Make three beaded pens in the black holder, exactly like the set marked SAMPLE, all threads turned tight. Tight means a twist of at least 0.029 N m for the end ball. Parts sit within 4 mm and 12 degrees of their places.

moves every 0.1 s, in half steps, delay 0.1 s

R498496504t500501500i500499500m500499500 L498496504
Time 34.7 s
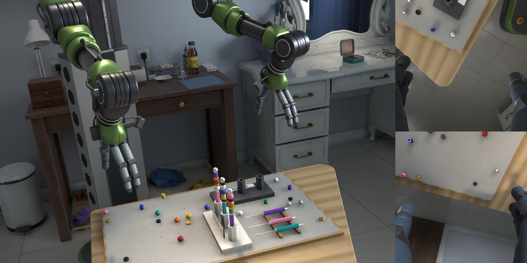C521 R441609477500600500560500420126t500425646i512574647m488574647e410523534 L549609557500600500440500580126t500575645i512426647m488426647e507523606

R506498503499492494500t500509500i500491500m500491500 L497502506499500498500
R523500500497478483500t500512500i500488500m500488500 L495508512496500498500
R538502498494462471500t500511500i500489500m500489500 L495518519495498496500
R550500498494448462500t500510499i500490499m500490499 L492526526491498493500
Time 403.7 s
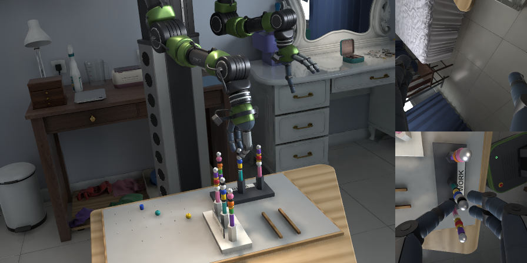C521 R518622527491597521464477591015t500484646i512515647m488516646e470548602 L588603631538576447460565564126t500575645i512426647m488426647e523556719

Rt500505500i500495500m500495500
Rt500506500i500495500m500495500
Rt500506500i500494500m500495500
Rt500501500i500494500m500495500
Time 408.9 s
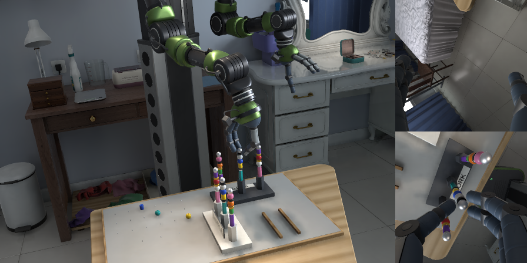C521 R519622528484597516431477568018t500482646i512517647m488517647e469548602 L588603631538576447460565564126t500575645i512426647m488426647e523556719

hold
R498500501500494500500
R499500503500470500500
R500500504500438500500
R501500506500402500500
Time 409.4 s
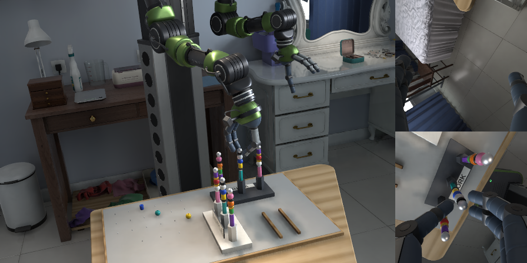C521 R519622528482597514423477560019t500481646i512518647m488517647e469548602 L588603631538576447460565564126t500575645i512426647m488426647e523556719

R500500507500374500500
R501500509502358499500
R501498509501350497500
R502498508501348497500
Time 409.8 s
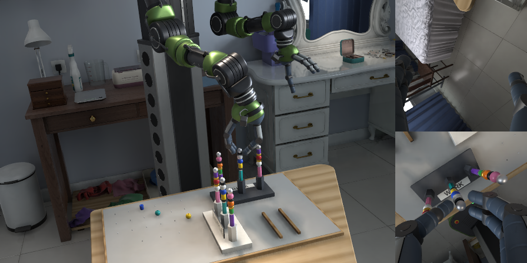C521 R519622529476597500403476497019t500481646i512518647m488517647e469547601 L588603631538576447460565564126t500575645i512426647m488426647e523556719

R500498507501346497500
R499498505501346497500
R495498508502346499500
R494498506502346499500
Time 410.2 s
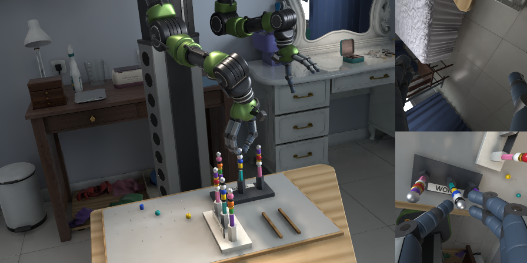C521 R519622529485597482436476427019t500481646i512518647m488517647e471546598 L588603631538576447460565564126t500575645i512426647m488426647e523556719

R494498506503346501500
R493498504503346501500
R493498504503346501500
R494498501503346501500
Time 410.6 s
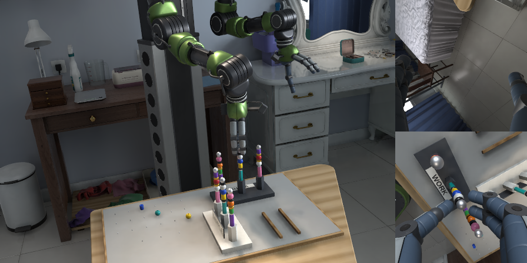C521 R518622529502597477510476403019t500481646i512518647m488517647e473544596 L588603631538576447460565564126t500575645i512426647m488426647e523556719

R494498501503346501500
R493498500501346502500
R493498500501346502500
R495498499501346502500
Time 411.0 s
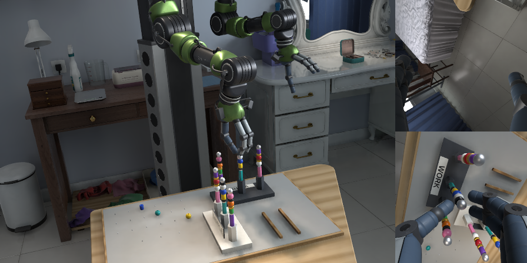C521 R518622529519597486577477441019t500481646i512518647m488517647e474544596 L588603631538576447460565564126t500575645i512426647m488426647e523556719

R496498498501346502500
R498498497499346503500
R498498497499346503500
R500498496498344501500
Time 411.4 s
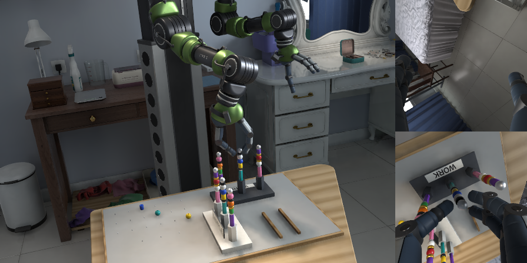C521 R518622528523597504596477516019t500481646i512518647m488517647e474545598 L588603631538576447460565564126t500575645i512426647m488426647e523556719

R501498497498344501500
R501500497498346501500
R502498496498346501500
R503498498497346499500
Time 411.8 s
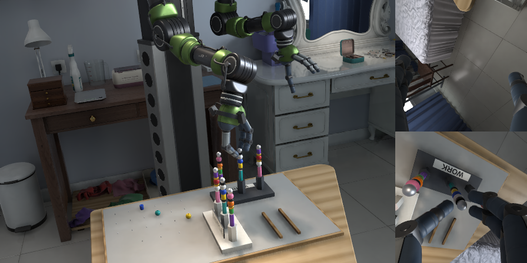C521 R518622528512597520553476581019t500481646i512518647m488517647e472547601 L588603632538576447460565564126t500575645i512426647m488426647e523556719

R503498498497348499500
R503498501497362499500
R503498498497382499500
R502498499497420499500
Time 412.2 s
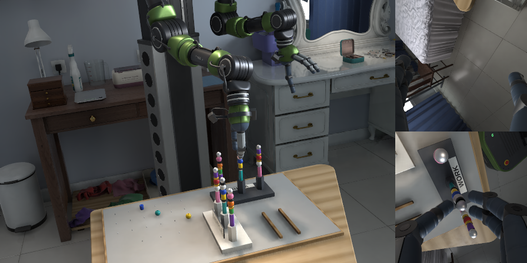C521 R519622528495597523483476596019t500481646i512518647m488517647e470548602 L588603631538576447460565564126t500575645i512426647m488426647e523556719

hold
R498498501499480498500
hold
hold
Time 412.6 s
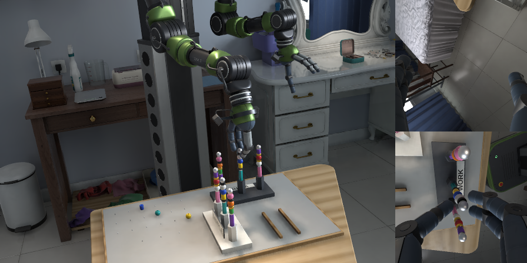C521 R519622528491597521464477591019t500481646i512518647m488517647e470548602 L588603631538576447460565564126t500575645i512426647m488426647e523556719

hold
hold
Rt500505500i500496500m500495500
Rt500506500i500495500
Rt500506500i500495500m500494500
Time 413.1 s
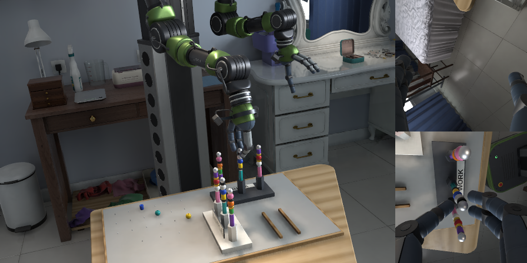C521 R519622528492597521464477590013t500485646i512515647m488514647e470548603 L588603631538576447460565564126t500575645i512426647m488426647e523556719

Rt500506500i500495500m500494500
Rt500506500i500495500m500494500
Rt500506500i500495500m500494500
Rt500502499i500499499m500498499
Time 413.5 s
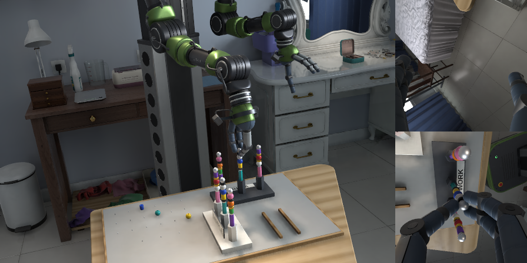C521 R519622528492597521464477590003t500490647i512511647m488509648e470548603 L588603631538576447460565564126t500575645i512426647m488426647e523556719

Rt500505497i500497498m500496498
Rt500506496i500495497m500495497
Ri500495498
R498498501500506500500t500506498
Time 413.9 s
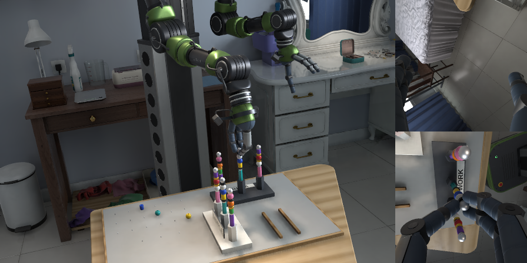C521 R519622528492597521464477590001t500491645i512510646m488508647e470548603 L588603631538576447460565564126t500575645i512426647m488426647e523556719

R497498502500532500500
R495498503500562500500
R493498504500598500500
R493498504498626501500
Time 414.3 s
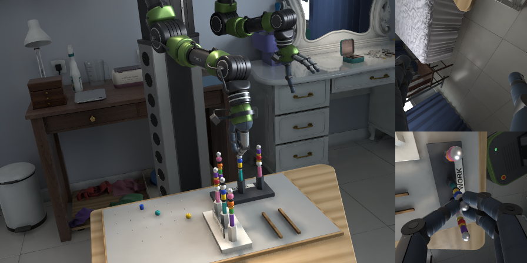C521 R518622528497597523488477596001t500491645i512510646m488509647e470548603 L588603631538576447460565564126t500575645i512426647m488426647e523556719

R492498502498642501500
R492498502498650501500
R492498502498654501500
R493498504498654501500
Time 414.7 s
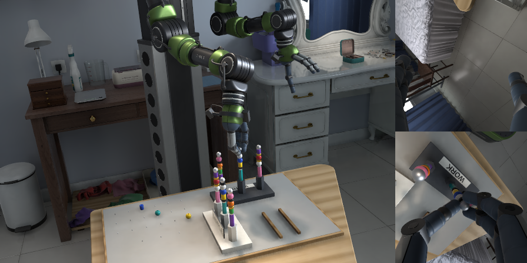C521 R518622529514597519558477578001t500491645i512510646m488509647e471547602 L588603631538576447460565564126t500575645i512426647m488426647e523556719

R496498505498656501500
R494498506499654503500
R497498506501654502500
R497498506501654502500
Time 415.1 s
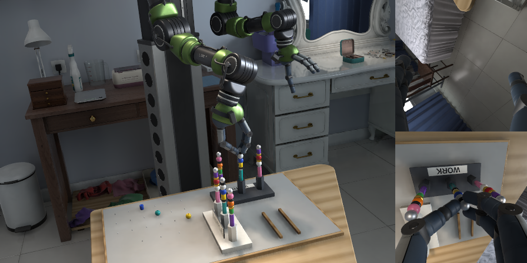C521 R518622529523597502597477510001t500491645i512510646m488509647e473545599 L588603631538576447460565564126t500575645i512426647m488426647e523556719

R498496508501654502500
R498498508501654502500
R500498507503654501500
R501498506502654499500
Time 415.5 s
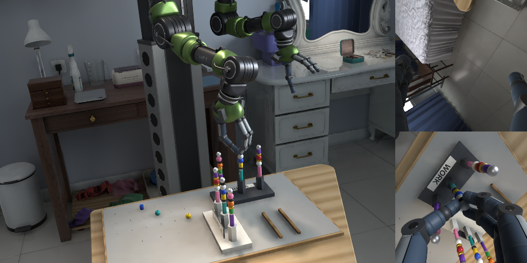C521 R518622530517597484574477436001t500491645i512510646m488509647e474544597 L588603631538576447460565564126t500575645i512426647m488426647e523556719

R503498505502654499500
R504498507502654499500
R505498504502654499500
R505498504502654499500
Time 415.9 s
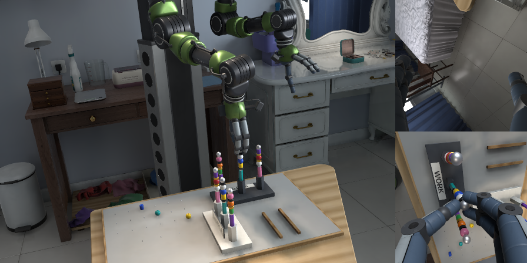C521 R519622530501597476504476403001t500491645i512510646m488509647e473544596 L588603631538576447460565564126t500575645i512426647m488426647e523556719

R504498502502654499500
R503498501502654499500
R504498500502656499500
R503498498501656497500
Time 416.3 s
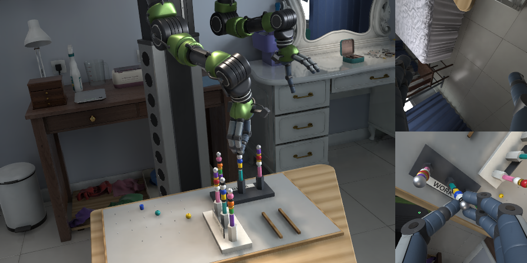C521 R519622529483597483432476431001t500491645i512510646m488509647e471546598 L588603631538576447460565564126t500575645i512426647m488426647e523556719

R503498498501654497500
R501498497499654498500
R501498497499654498500
R501498497498652497500
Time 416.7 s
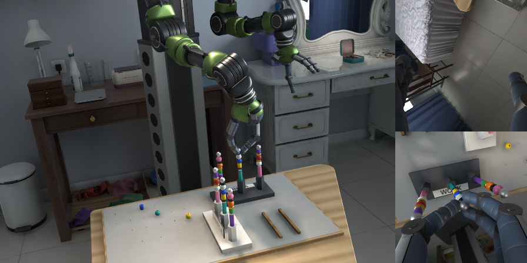C521 R519622529476597501403476503001t500491645i512510646m488509647e469547600 L588603631538576447460565564126t500575645i512426647m488426647e523556719

R501498497498638497500
R501498497498618497500
R501498497499580498500
R500498500499546498500
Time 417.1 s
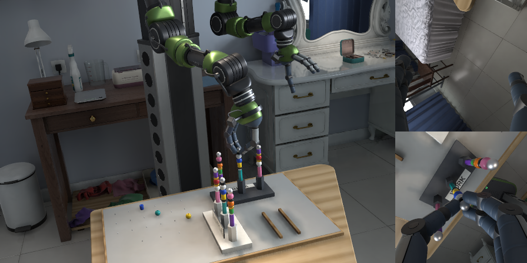C521 R519622528482597514422477559001t500491645i512511646m488509647e469548602 L588603631538576447460565564126t500575645i512426647m488426647e523556719

R500498500
hold
hold
hold
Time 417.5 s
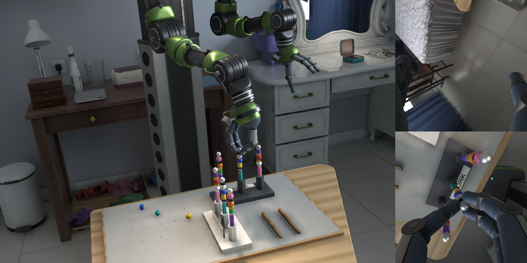C521 R519622528484597516431478569001t500491645i512510646m488509647e469548603 L588603631538576447460565564126t500575645i512426647m488426647e523556719

hold
Rt500502498i500498499m500499499
Rt500495500i500503500m500504500
Rt500491500i500507500m500508500
Rt500491500m500508500
Rt500494500i500505500m500507500
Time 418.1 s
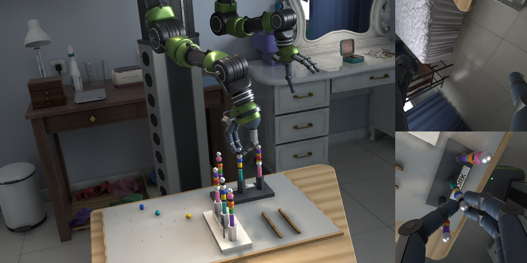C521 R519622528484597516431478569008t500487645i512513646m488512646e469548603 L588603631538576447460565564126t500575645i512426647m488426647e523556719

Rm500503500
hold
R499498503500494500500
R499498503498470501500
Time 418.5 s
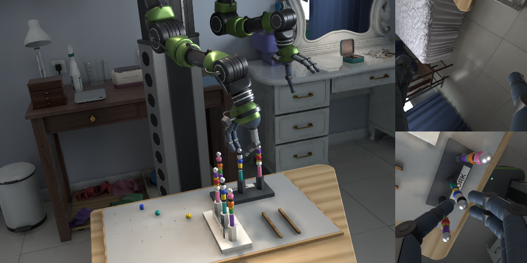C521 R519622528484597516431478568019t500481645i512518646m488518647e469548603 L588603631538576447460565564126t500575645i512426647m488426647e523556719

R500498504498438501500
R501498506500402500500
R501498509500374500500
R501498509500358500500
